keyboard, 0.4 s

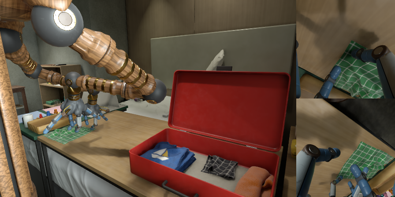R -428 380 993, -19 96 22, -62 -29 72, 40, tips 0 -30 179, 146 0 157, 0 30 179, -146 0 158. L -434 473 1257, -26 95 19, 67 32 -66, 41, tips 0 31 179, 140 0 163, 0 -30 178, -146 0 157. Base. Camera 502, -1 23 97, 100 4 0

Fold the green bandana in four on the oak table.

R> a28 f9 w17 k2 q1 l2 x1 L> a2 f3 k2 q2 l6 z15 thumb 0 -3 0
